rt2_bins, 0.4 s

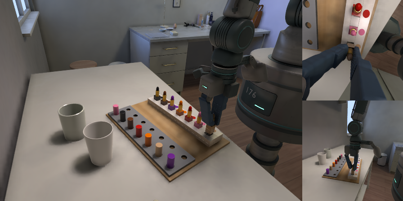R 416 89 78, -2 0 -100, -98 -20 2, 12. Base. Camera 765 482 419, -31 -81 -50, -94 34 3

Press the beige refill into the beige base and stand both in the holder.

0 128 127 125 130 125 130 254 128 128 128
